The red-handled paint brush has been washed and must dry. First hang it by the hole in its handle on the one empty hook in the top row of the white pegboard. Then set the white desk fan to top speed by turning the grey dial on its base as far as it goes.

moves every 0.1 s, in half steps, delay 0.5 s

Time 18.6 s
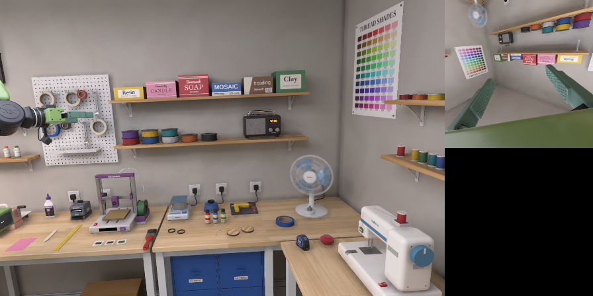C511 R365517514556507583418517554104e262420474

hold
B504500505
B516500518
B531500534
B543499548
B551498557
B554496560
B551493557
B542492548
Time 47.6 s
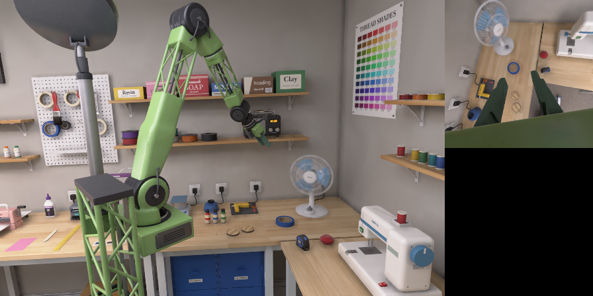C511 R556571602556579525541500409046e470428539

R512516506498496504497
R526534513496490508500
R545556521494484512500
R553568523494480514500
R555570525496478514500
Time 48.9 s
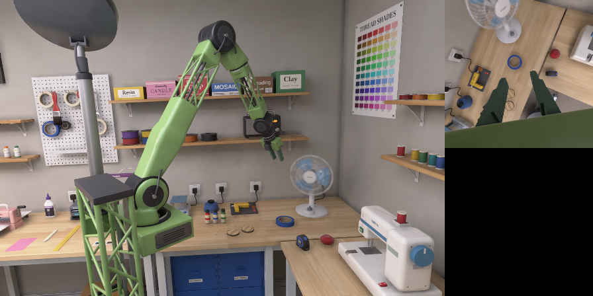C511 R575595611535588531563502422043e497443551

R563574532510470504500
R563574532512470504500
R565574532514472502500
R565574534514470500500
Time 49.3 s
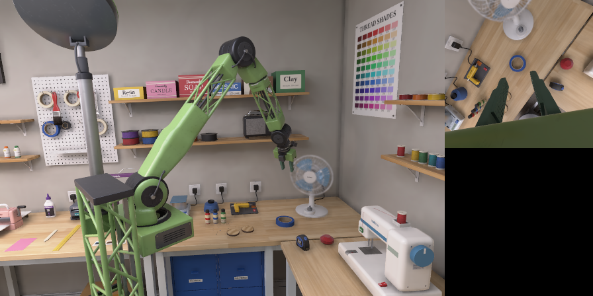C511 R589612617521589540577510437043e518458557

R565572532516470498500
R565574532518470496500
R565574534520472495500
R565572534520472493500
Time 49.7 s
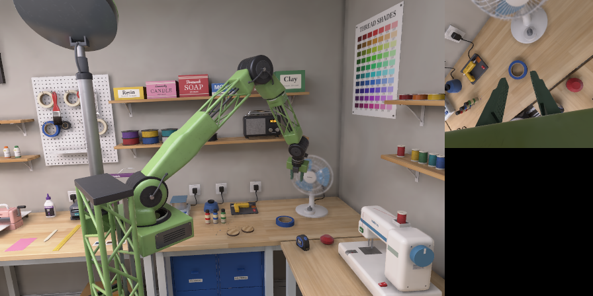C511 R603628624507587549589517457043e537477560

R565570532520472491500
R563568532522472489500
R561566530522472487500
R559564528522474487500
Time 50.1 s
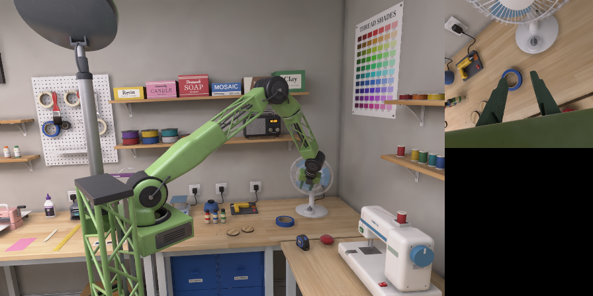C511 R617644631496581559596519480043e555499562

R555558527520476487500
R545548523518482486500
R532532517514488488500
R518516508508494492500
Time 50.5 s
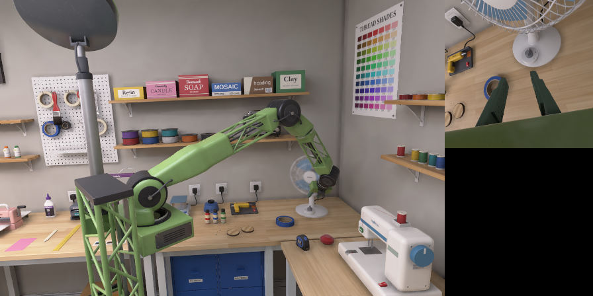C511 R631660638487571569599514504043e569524563

R508506504
hold
R500500500500500500500
hold
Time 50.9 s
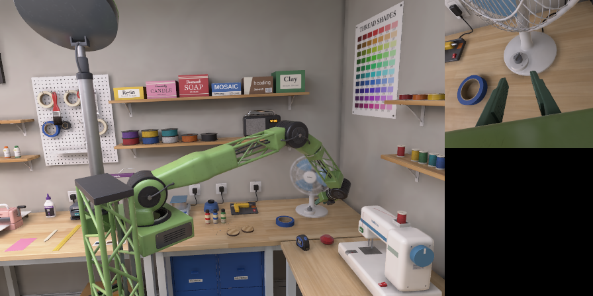C511 R642672643481563575597503522043e577549563

hold
R496506514504494502500
R491516528508488502500
R485530544510480504500
R481532554514476506500
R478540561516474506500
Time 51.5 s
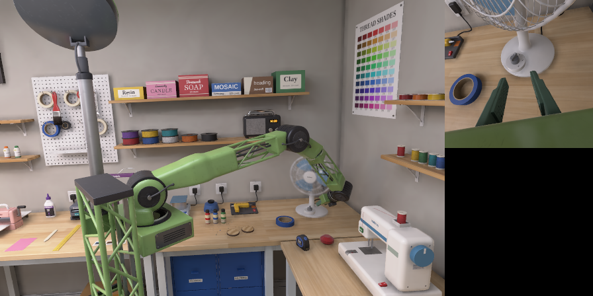C511 R644673644481562576597500524043e579554563

R476542563516476506500
R477534553510482504500
R481524540506490502500
R483518534504496500500
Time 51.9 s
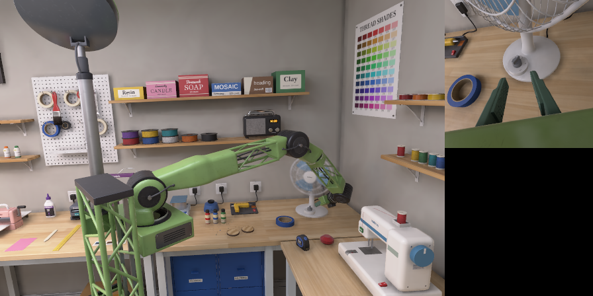C511 R642676650473558577595501533043e579564565

R483520532504498500500
R485518528
R487514522
R492506514
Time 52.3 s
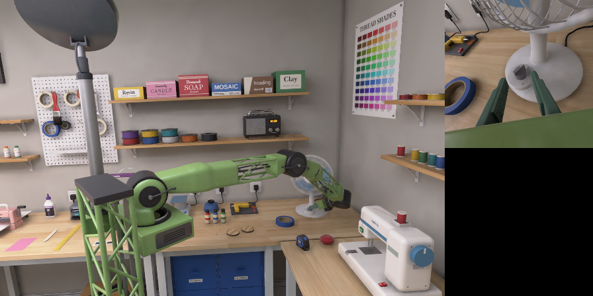C511 R637685662457549576587501549043e578588572

hold
hold
R502498500500500500460
R500500500500500500460
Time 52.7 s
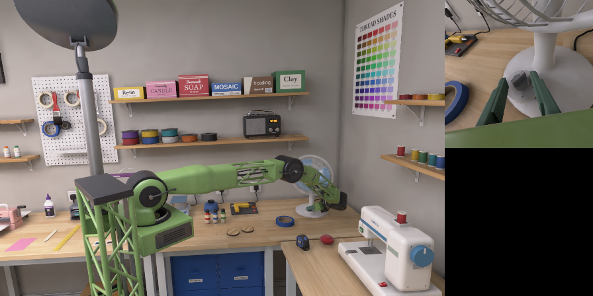C511 R633689669455547576586500551043e576595576

R500500500500500500460
hold
hold
hold
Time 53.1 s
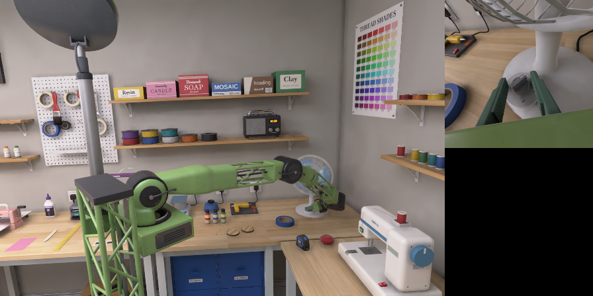C511 R632690670455547576586500551043e575596577

R502500500500506500500
R502500502500514500500
R504500502500526500500
R506500502500532500500
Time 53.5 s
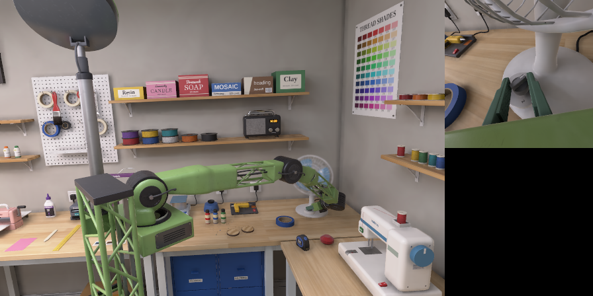C511 R632689671455547576586500551030e575596577

R506500502500536502500
R506500502498536502500
R506500502498536500500
R506500500498538500500
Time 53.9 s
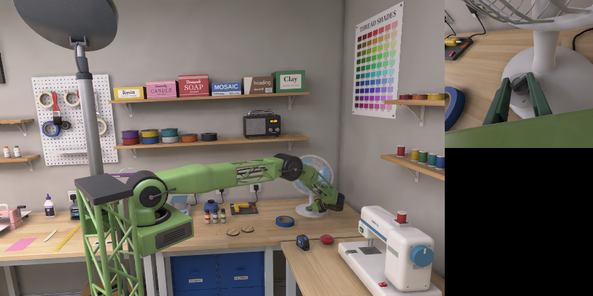C511 R633689671464547581591499541031e576589577

R506500500500538502500
R506500500500536502500
R506500500500536502500
R504500500498536502500
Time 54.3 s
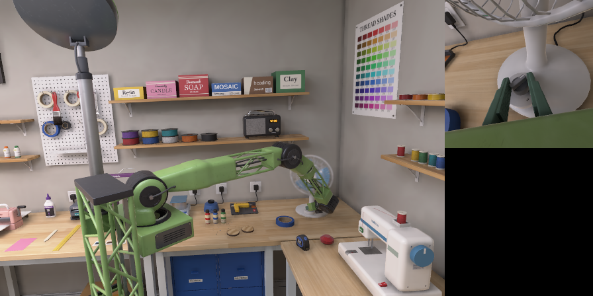C511 R634689671484547587598500518031e575578578

R504500500498536502500
R504500500500536502500
R504500500500536502500
R504500498500536502500
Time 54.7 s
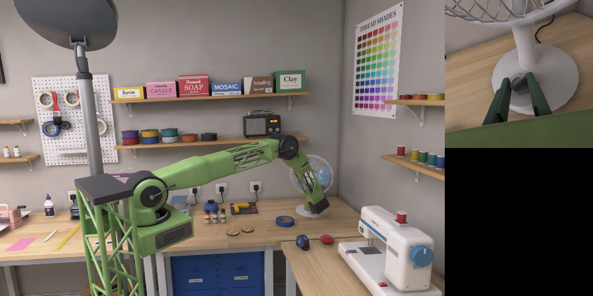C511 R635689671510546588599500489031e572567581

R502500498500536502500
R502500498500536502500
R502500498500536502500
R502500500502536502500
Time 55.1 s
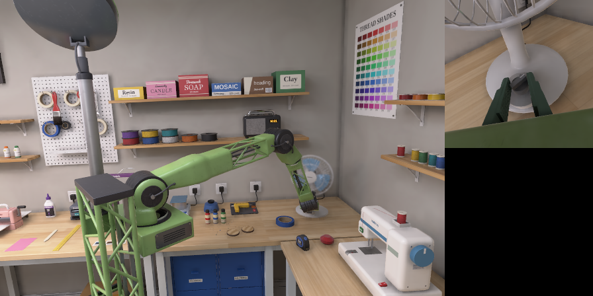C511 R637689671534547582592500462031e567561587

R502500498502536500500
R502500500502536500500
R502500498502538502500
R500500500502536502500
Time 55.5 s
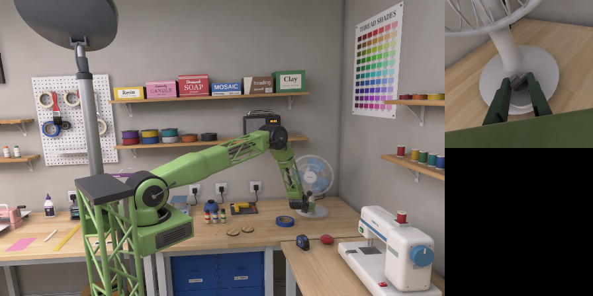C511 R638689670555547569578499438031e561557594

R500500500502536500500
R500500500502536500500
R500500498502536500500
R502498498502536500500
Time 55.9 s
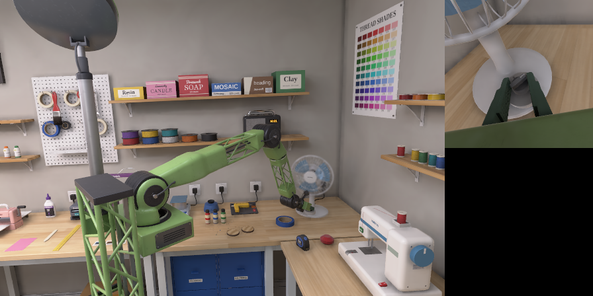C511 R639689668574547547554499416031e553556605

R502498500502534498500
R500498500502530498500
R500500500502524498500
R500500502502520498500
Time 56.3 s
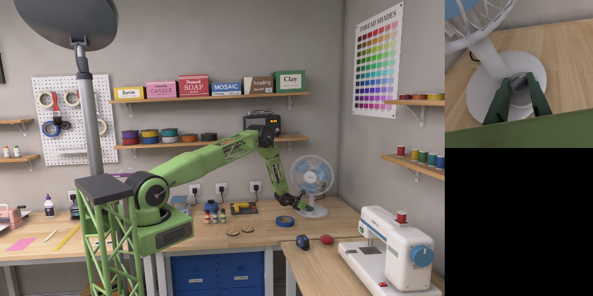C511 R640689667584547528532499405031e548557611

R500500502502518498500
R500500502502516500500
R500500500502516500500
R500500500502514498500
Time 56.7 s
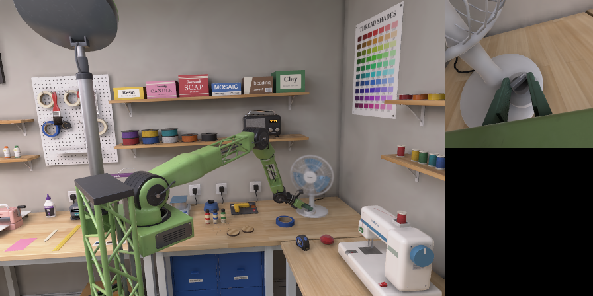C511 R640689666588548506507499400031e542561618

hold
R500500502500504500500
hold
hold
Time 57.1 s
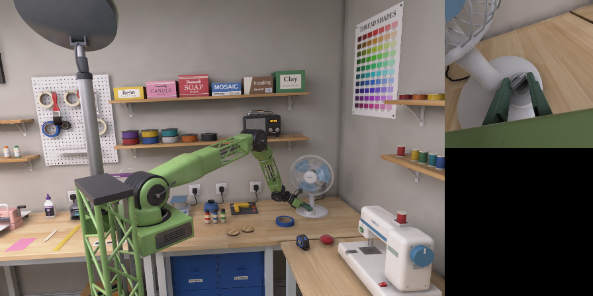C511 R640689665588547495494499400031e540564621

hold
hold
hold
R498500504500502500513
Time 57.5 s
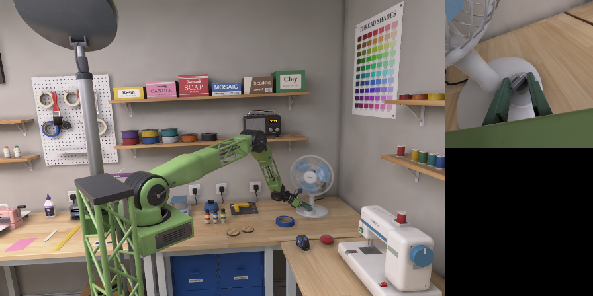C511 R640689665588547491490500400031e539565622

hold
hold
hold
R494496500
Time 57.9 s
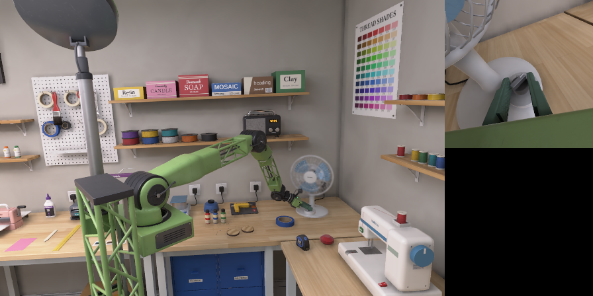C511 R640689665588547491490500400031e539565622

R478488501
R464478503
R454474503500498500500
R444470499500494502500
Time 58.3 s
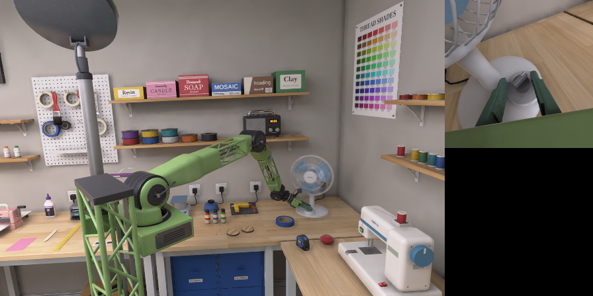C511 R639689666588547491490500401044e539565622

R434466494500490506500
R424458492500488508500
R414458488500484510500
R414458486500482510500
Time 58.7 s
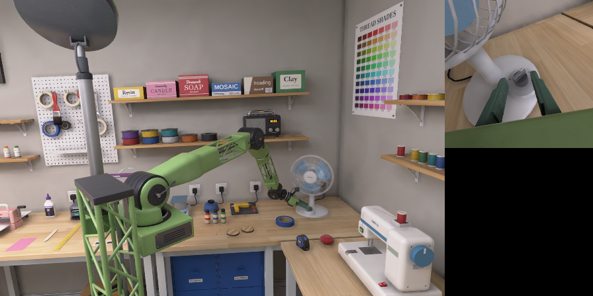C511 R634686666588547491490500401044e536562623

R418458484500482510500
R428466486500484510500
R448476491500488508500
R470486495500492504500
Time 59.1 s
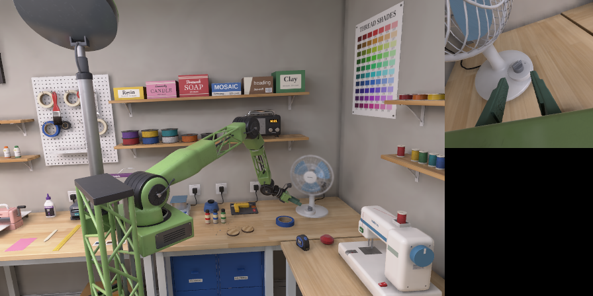C511 R618678665586551498498500400044e530547624

R488496498
hold
hold
hold
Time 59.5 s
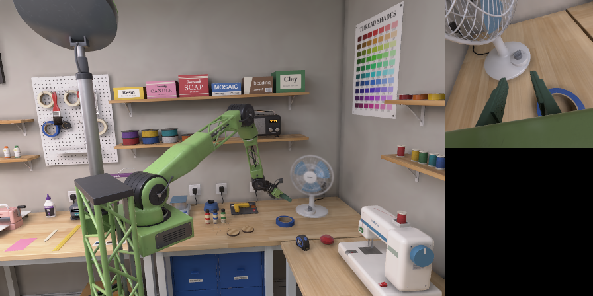C511 R601669662582557510512500401044e523526622

hold
hold
hold
hold
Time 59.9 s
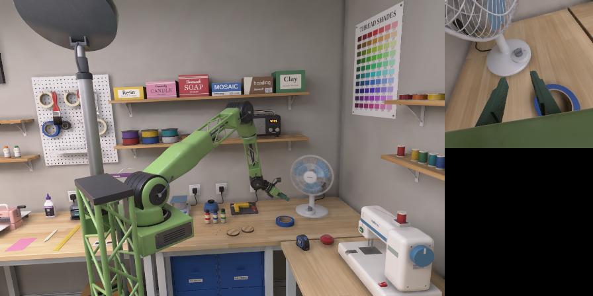C511 R599669661581557511514500401044e522525622

hold
hold
hold
hold
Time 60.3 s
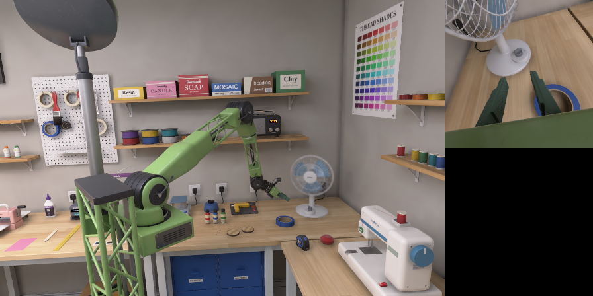C511 R599669661581557511514500401044e522525622

hold
hold
hold
hold
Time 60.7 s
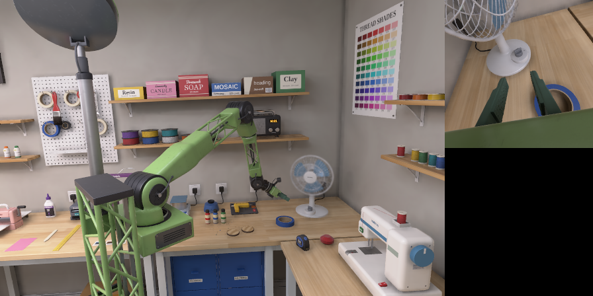C511 R599669661581557511513500401044e522525622

hold
hold
hold
hold
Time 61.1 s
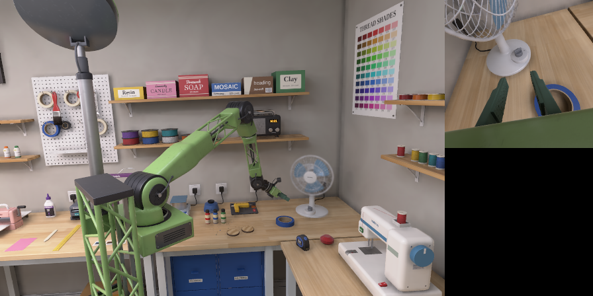C511 R599669661581557511513500401044e522525622

hold
hold
hold
hold
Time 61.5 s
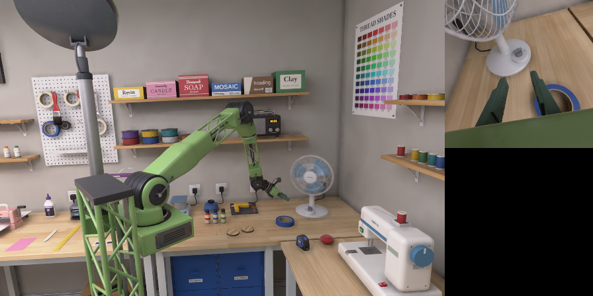C511 R599669661581557511513500401044e522525622

hold
hold
hold
hold
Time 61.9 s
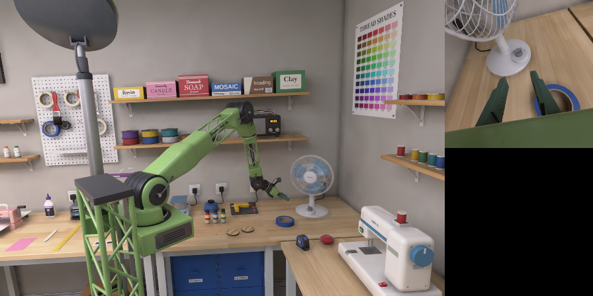C511 R599669661581557511513500401044e522525622

done
